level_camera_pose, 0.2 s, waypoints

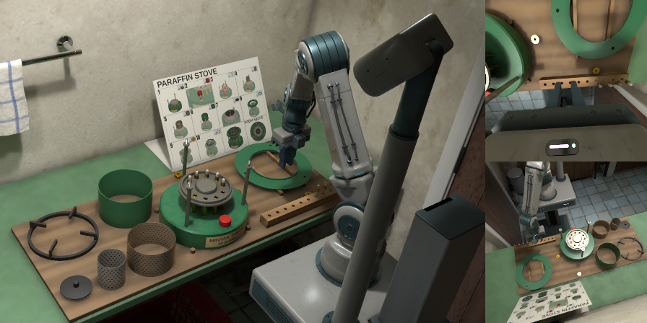R 257 1076 1527, 0 100 0, 80 0 60, 18. Base. Camera 1253, 7 58 81, 99 -12 0
R564769632500600500580500560018 B500500500

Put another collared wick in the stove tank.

R578774635500600500580500560018
